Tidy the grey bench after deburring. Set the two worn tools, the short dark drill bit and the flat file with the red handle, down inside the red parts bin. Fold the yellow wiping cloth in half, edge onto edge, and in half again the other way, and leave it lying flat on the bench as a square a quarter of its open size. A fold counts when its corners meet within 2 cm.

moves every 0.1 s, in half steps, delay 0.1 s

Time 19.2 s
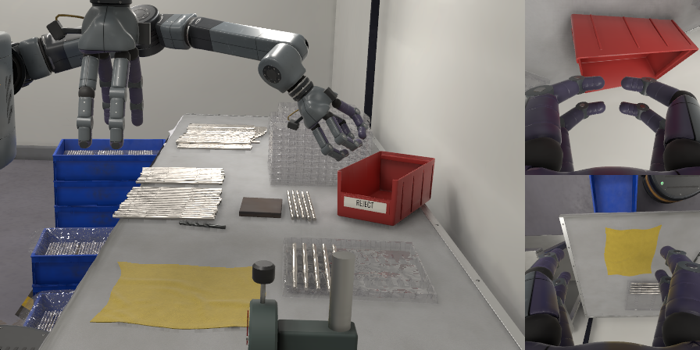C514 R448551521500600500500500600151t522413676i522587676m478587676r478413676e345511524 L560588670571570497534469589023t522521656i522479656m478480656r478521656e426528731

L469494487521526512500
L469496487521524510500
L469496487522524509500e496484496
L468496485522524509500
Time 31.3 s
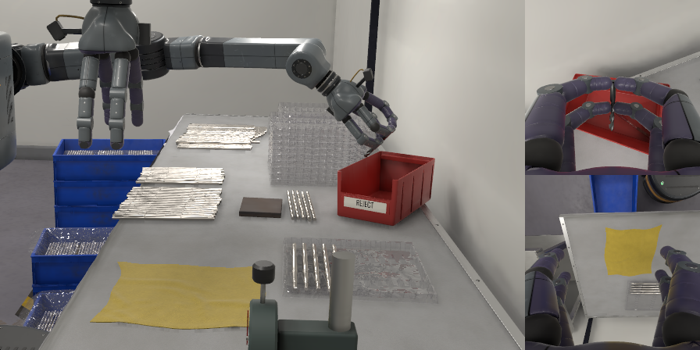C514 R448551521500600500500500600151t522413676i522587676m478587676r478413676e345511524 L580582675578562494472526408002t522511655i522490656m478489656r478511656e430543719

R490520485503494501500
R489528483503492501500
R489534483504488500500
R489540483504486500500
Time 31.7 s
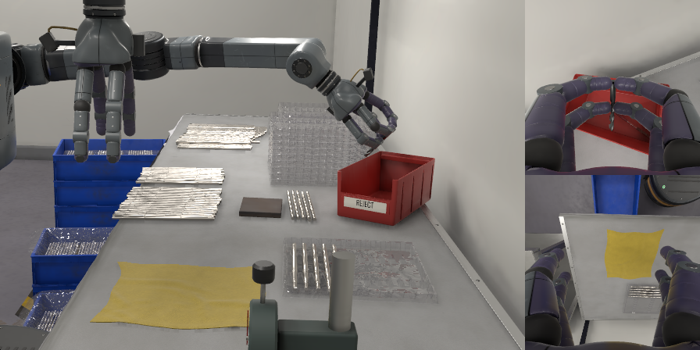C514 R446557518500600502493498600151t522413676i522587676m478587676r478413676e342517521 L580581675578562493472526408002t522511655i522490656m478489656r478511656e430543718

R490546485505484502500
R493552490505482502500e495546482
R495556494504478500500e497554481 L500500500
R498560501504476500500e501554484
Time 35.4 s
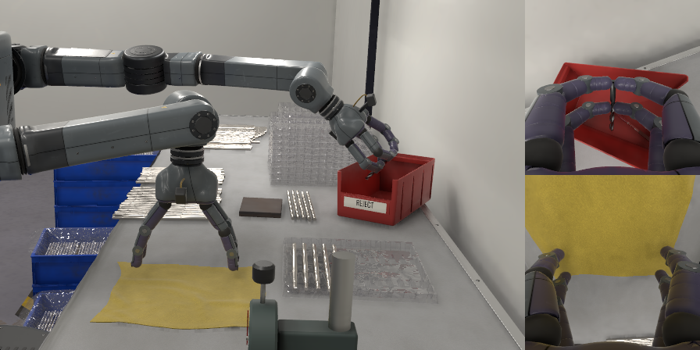C514 R471621566500600500400500500151t522413676i522587676m478587676r478413676e376566521 L583597676578563498475527407002t522511655i522490656m478489656r478511656e430551710

R499524498 L499544498
R500512500 L500534500
R498508501 L498526501t500498500
L500516500t500499500i500502499m500504498r500496498
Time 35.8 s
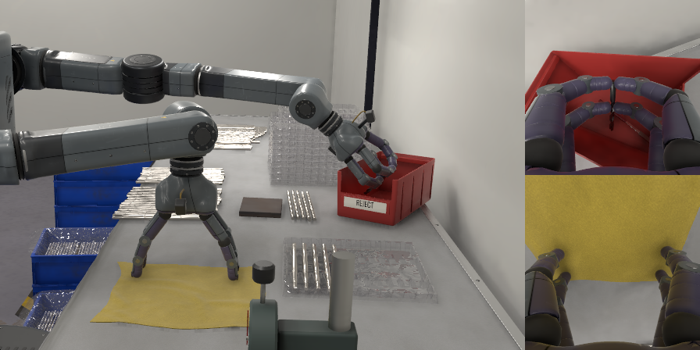C514 R472624566500600500400500500151t522413676i522588676m478588676r478413676e376567521 L582606676578563498476527407002t522511655i522490656m478489656r478511656e430556707

Lt500501500i500499500m500499500r500501500
Lt500502500i500498500m500498500r500502500
Lt500503500i500497500m500497500r500503500
Lt500506500i500493500m500493500r500506500
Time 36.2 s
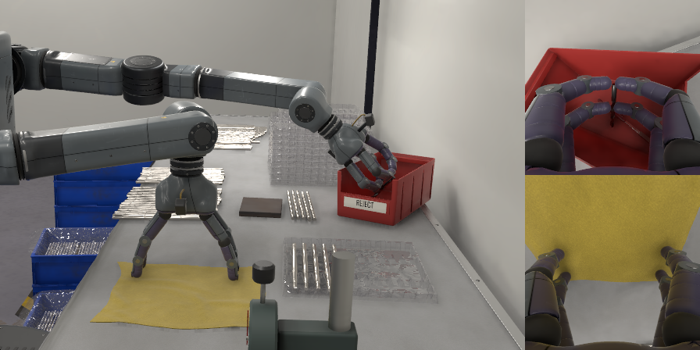C514 R472624566500600500400500500151t522413676i522588676m478588676r478413676e376567521 L582608676578563498476527407005t522513656i522489656m478488656r478512656e430557707

Rr500499500
hold
Li500498500
hold
hold
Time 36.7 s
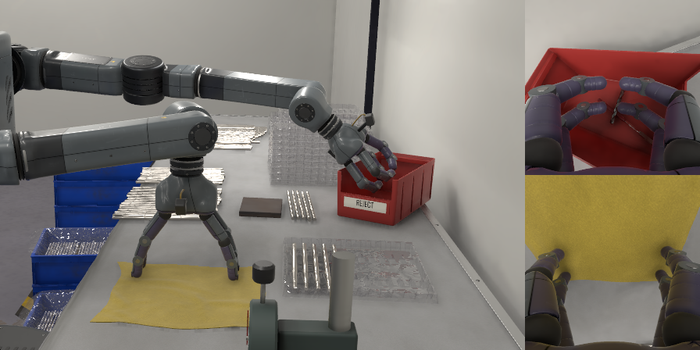C514 R472624566500600500400500500151t522413676i522588676m478588676r478412676e376567521 L582608676578563498476527407017t522518656i522482656m478482656r478518656e430557707

hold
R498508514 L494470501
R498508528 L485440501
R498508546 L475428504501502502500
R499508565 L463432498503504505500
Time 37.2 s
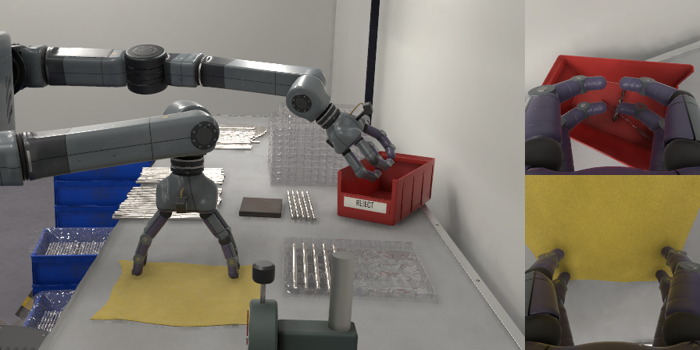C514 R471624569500600500400500500151t522412676i522588676m478588676r478412676e377567521 L580599676578563498476527407017t522518656i522482656m478482656r478518656e430551715

R500508576 L451442487507508510500
R498508581e538512521 L436462474513514518500
R498508572e534508519 L427478467517518525500e491456518
R499508556r500501500 L424482464518520527500
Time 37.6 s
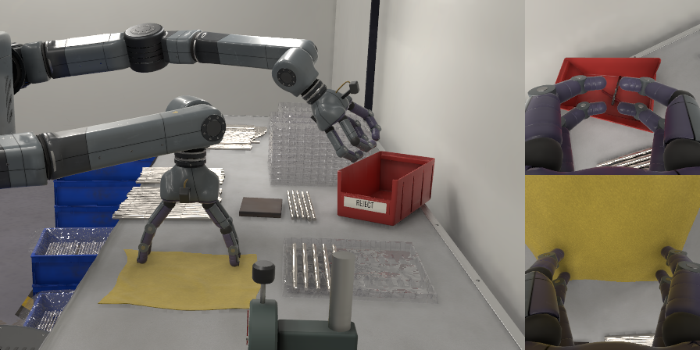C514 R471624585500600500400500500151t522412676i522588676m478588676r478411676e383570525 L568589672572570497466532411017t522518656i522482656m478482656r478518656e429539727

R498508537i500499501 L420484462518520527500
R498506519 L420486462516520528500
Rt499500500r500501500 L421486464516520528500
L422486461518522527500
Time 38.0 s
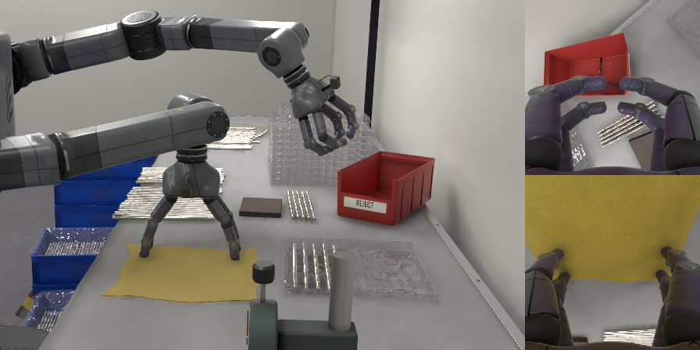C514 R471624591500600500400500500151t522412676i522588676m478588676r478412676e387571528 L550586664557582497447534422017t522518656i522482656m478482656r478518656e427531729

Ri500498500m500499501r500501500 L421486459515522526500
L422486461511524526500
L421486464507526528500
L421486464507526528500
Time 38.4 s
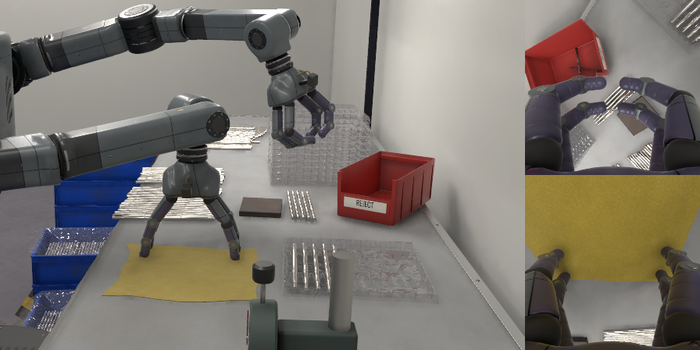C514 R471624591500600500400500500151t522412676i522588676m478588676r478412675e387571528 L531583656541591497428530437017t522518656i522482656m478482656r478518656e426527728

L422486461507526528500
Rr500502501 L422486461507526528500
Rm500498500 L423488463506524526500
L422488461506524526500
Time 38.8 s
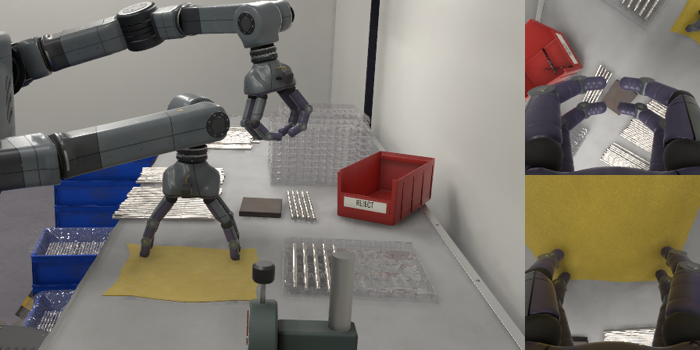C514 R471624591500600500400500500151t522412676i522588676m478588676r478412675e387571528 L513580648521598496413517454017t522518656i522482656m478482656r478518656e426525726

Rt500501500 L420488462507526528500
Ri500499501 L421486459507526528500
Rr500502501 L440490470506520521500
Rt500501501 L472496485
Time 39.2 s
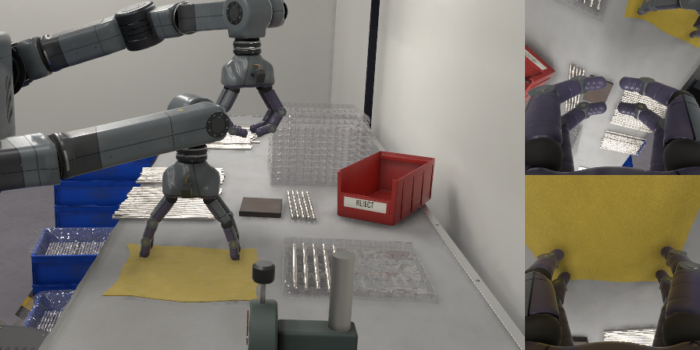C514 R471624591500600500400500500151t522412675i522588676m478588676r478412675e387571528 L496577640503600499404503472017t522518656i522482656m478482656r478518656e426525721

hold
Rt501501501r500502501
hold
hold
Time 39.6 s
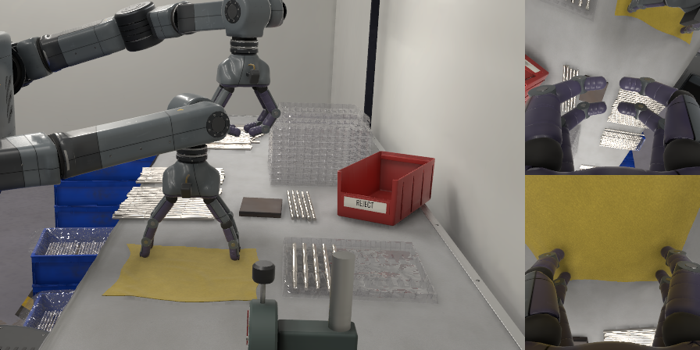C514 R471624591500600500400500500151t522412676i522588676m478588676r478412676e387571528 L494577639500600500404500473017t522518656i522482656m478482656r478518656e426525719

Rr500502501 Lt500500501r500501500
Rt500501500 Lt500508508i500492508m500492508r500508507
Lt500527518i500471519m500471519r500529519
Rm500498501 Lt500550520i500453520m500453520r500546520
Ri500498500 Lt500556511i500447511m500447511r500553511
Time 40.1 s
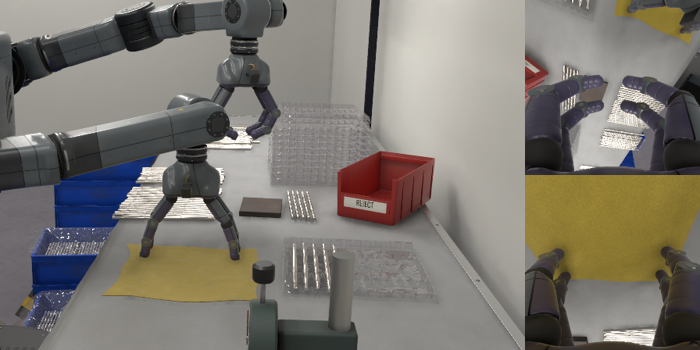C514 R471624591500600500400500500151t522412676i522588676m478588676r478413676e387571528 L494577639500600500404500473039t522529666i522471666m478471666r478529666e426525719

hold
Lt500519498i500477498m500477498r500524498
Ri500498501 Lt500506498r500511498
Rt499501500 Lt500503499
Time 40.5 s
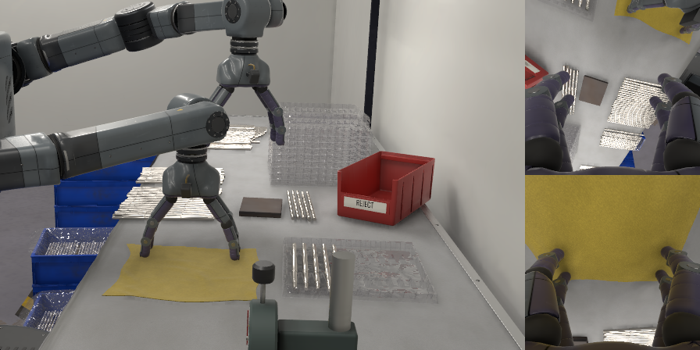C514 R471624591500600500400500500151t522412676i522588675m478588676r478412676e387571528 L494577639500600500404500473148t522585677i522418677m478418677r478582677e426525719

Lt500502499
Lt500501500
Rt500501501 Lt500499500
R501500502 L496504493500502500500t500491500i500507500m500507500r500493500
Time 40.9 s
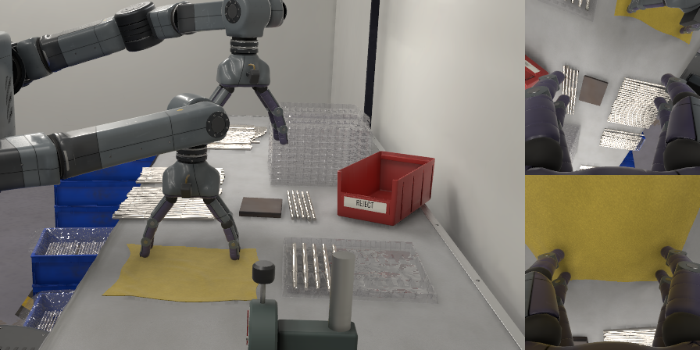C514 R471624591500600500400500500151t522412676i522588676m478588676r478412676e387571528 L494577639500600500404500473151t522589676i522412676m478412676r478587676e426525719

R501482502 L487514475500506500500t500487500i500512500m500512500r500488500
R500464500m500499501 L479524459500508500500t500489500i500511500m500511500r500489500
R499456494t500499500i500501500m500501500r500499500 L477524454500508500500t500492499i500510499m500510499r500489499e501504475
R499458485t500506499i500494499m500494499r500505499 L476524456500508500500t500495500i500510500m500510500r500489500e499502476
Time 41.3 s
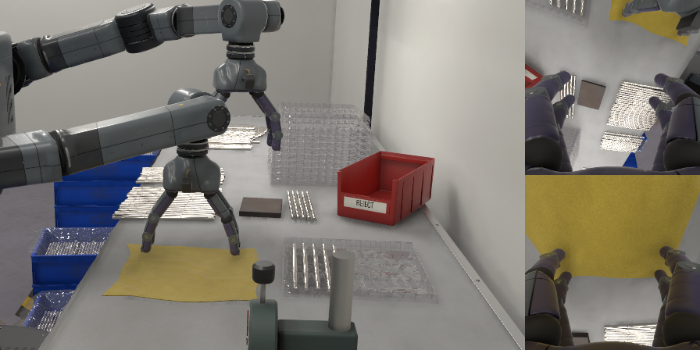C514 R471620592500600500400500500151t522413677i522586676m478586677r478414677e388570528 L491580633500600500403500477133t522576676i522424676m478424677r478576676e426526716

R501468466t500511499i500489499m500489499r500511499 L477524458500508500500t500495500i500511500m500511500r500488500
R501478448t500511499i500489499m500490499r500510499 L478526457500508500500t500494500i500512500m500511500r500488500
R500488437t500509500i500489500m500489500r500511500 L478524455500508500500t500493500i500511500m500511500r500488500
R499494436t500506500i500488500m500488500r500512500 L478524455500508500500t500492500i500511500m500511500r500488500
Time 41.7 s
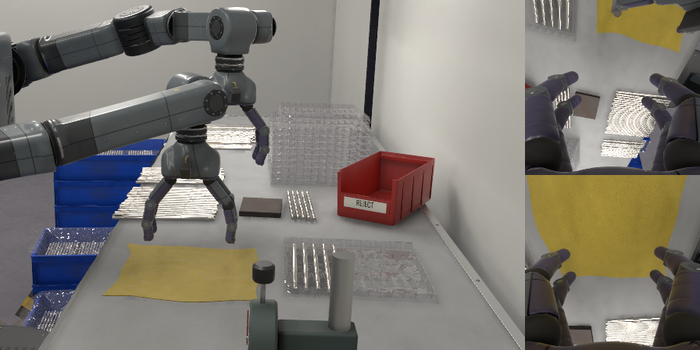C514 R471613584500600500400500500133t522424676i522576676m478576676r478424676e385568526 L486585624500600500401500483112t522568676i522437676m478437676r478562676e426527710

R501496435t500505500i500487500m500488500r500512500 L478524455500506500500t500492500i500512500m500511500r500488500
R501498435t500506500i500488500m500488500r500511500 L476524456499508498500t500491500i500512500m500511500r500488500
R500498433t500507500i500488500m500488500r500512500 L477524458499508498500t500491500i500512500m500512500r500488500
R500498433t500508500i500488500m500488500r500512500 L477526458498508501500t500491500i500512500m500512500r500488500
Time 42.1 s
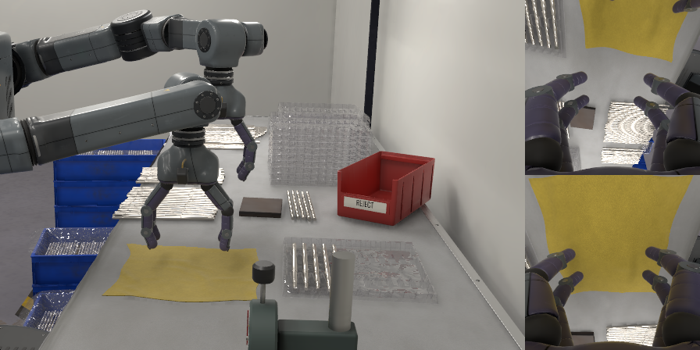C514 R472612568500600500400500500107t522433676i522559676m478560676r478439676e377565521 L481592612500600501400501490084t522556676i522453676m478452676r478545676e426530702

R501498435t500509500i500488500m500488500r500512500 L478530457498508501500t500491500i500512500m500512500r500495500
R500500437t500509500i500488500m500488500r500512500 L480530461500508500500t500488500i500505500m500505500r500495500
R500504446t500509500i500488500m500488500r500512500 L484530468t500488500i500504500m500505500r500496500
R500508455t500509500i500488500m500488500r500512500 L486530476500502500500t500488500
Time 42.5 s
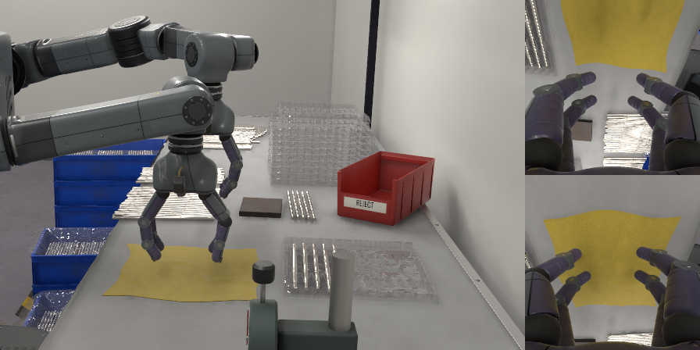C514 R472612555500600500400500500084t522443676i522546676m478547676r478452676e373563519 L476597604500600500400500495062t522545676i522464676m478463676r478538676e426533697

R500512460t500510500i500495500m500495500r500510500 L489528479499502498500t500496499i500510498m500511498r500491498
R500512464t500512500i500495500m500495500r500505500 L490528480497504499500t500498500i500501500m500502500r500499500
R499506480t500512500m500496500r500504500 L489530483t500498500i500499500m500499500
Rt500503500i500498500m500498500 L492532484500502500500
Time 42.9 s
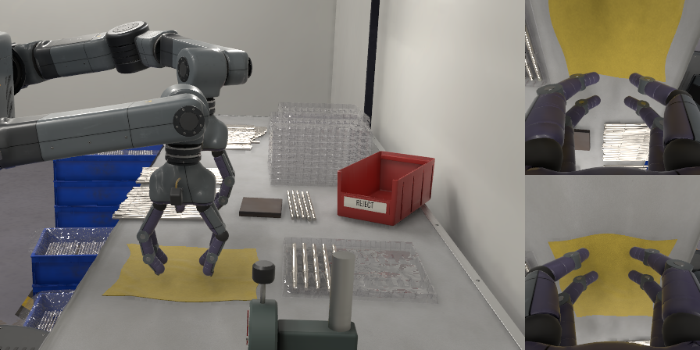C514 R472614545500600500400500500062t522456676i522537676m478537676r478464676e370562518 L474604599500600500400500498047t522536676i522470675m478470675r478531675e425536693

Rt500507498i500486497m500486497r500514497 L492530484
Rt500505500i500499500m500499500r500501500 L490530485500502500500
Rt500510498i500490497m500489497r500510497 L490532485
Rt500501501i500506501m500505501r500494501 L494526487500502500500
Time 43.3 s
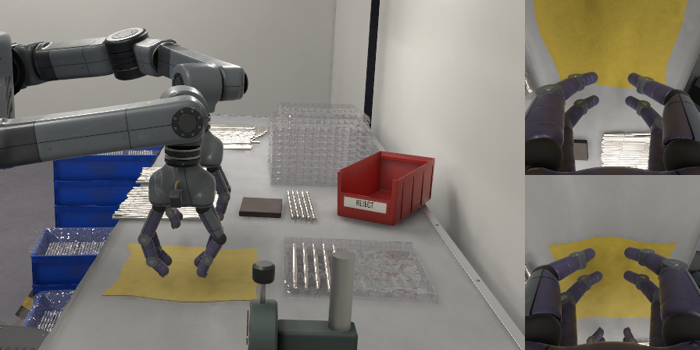C514 R472614545500600500400500500044t522466675i522529675m478529675r478472675e370562518 L472612595500600500400500499047t522533676i522467676m478467676r478533676e425541689

L496514493
hold
hold
hold
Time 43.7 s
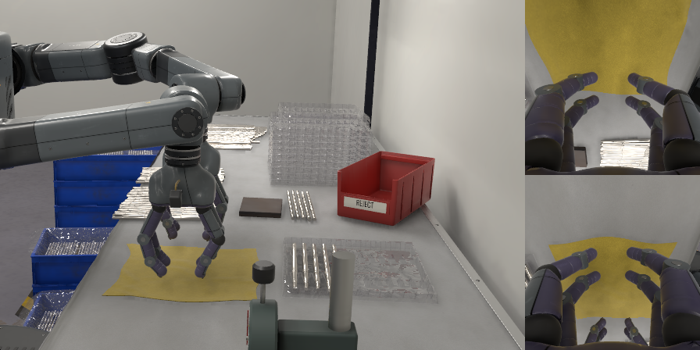C514 R472614545500600500400500500047t522467676i522533675m478532676r478468676e370562518 L471615593500600501400500500047t522533676i522467676m478467676r478533676e424542688

R499518503 L500516500
R498534501 L500534500
R498540501 L500540500
R498536501 L500534500
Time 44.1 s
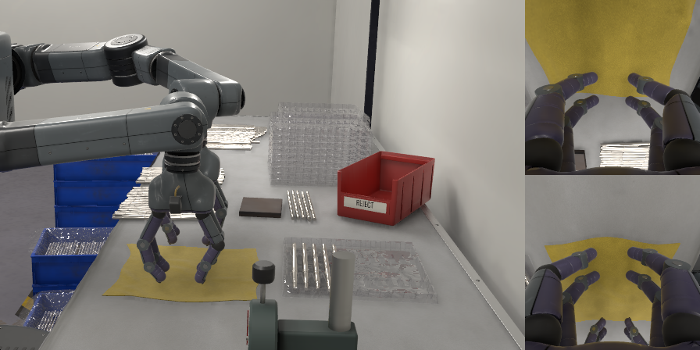C514 R472618545500600500400500500048t522466676i522534675m478533676r478467676e370563518 L471618593500600500400500500047t522533676i522467676m478467676r478533676e425544688

R498524501 L498526501
R498514501 L499516503
R498508501
L501508502
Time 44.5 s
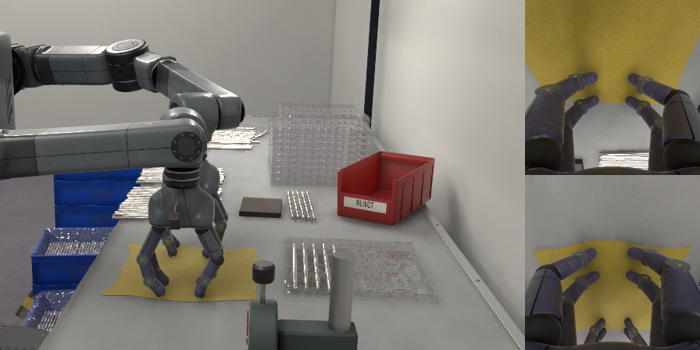C514 R471624545500600500400500500048t522466676i522533675m478533676r478467676e369564518 L471624593500600500400500500048t522533676i522467676m478466676r478533676e425546688

R500506500i500500501
hold
Rt500502500i500498501m500499500r500502500
Rt500504499i500496499m500496499r500505499 Lt500497499i500505499m500505499r500495499
Rt500505499i500494499m500493499r500507499 Lt500496499i500506499m500506499r500494499
Rt500504499 Lt500496499i500506499r500494499
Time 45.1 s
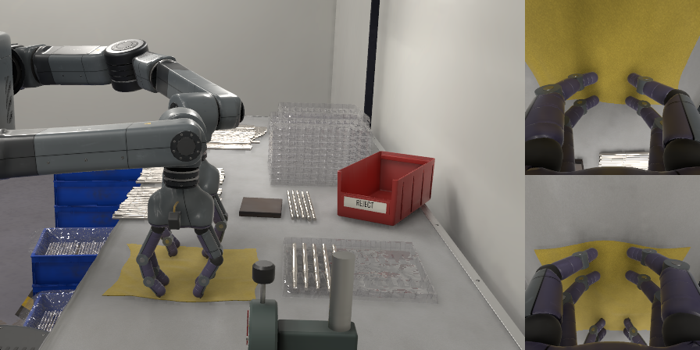C514 R471624545500600500400500500044t522469676i522532675m478531675r478469675e369564518 L471624593500600500400500500045t522532675i522468675m478468675r478532675e425546688

Rt500503499i500495499m500495499r500505499 L498506501t500497500m500505500
Rt500503500i500495500 Lt500497500i500504500m500505500r500496500
Rt500503500m500497500r500503500 Li500504500r500496500
Lt500497500i500504500m500505500r500496500
